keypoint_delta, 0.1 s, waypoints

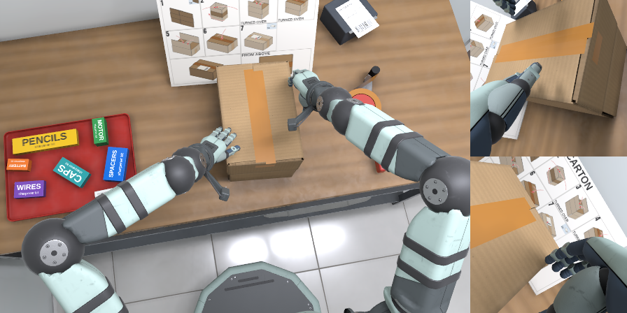R 160 994 412, 0 100 0, -32 0 95, 70, tips 12 -2 104, 18 80 105, 4 80 105, -10 81 102. L -44 1001 248, -9 98 -16, -47 -18 -87, 25, tips 46 -87 63, 23 -121 81, 4 -129 86, -14 -120 84. Base. Camera 1222, 1 97 26, 100 -1 0

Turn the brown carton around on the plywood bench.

R493500549512499510487499489t500501500i500499500m500500500r500500500 L524500445516500496498499494t500500500i500500500m500500499r500498497 B500500500
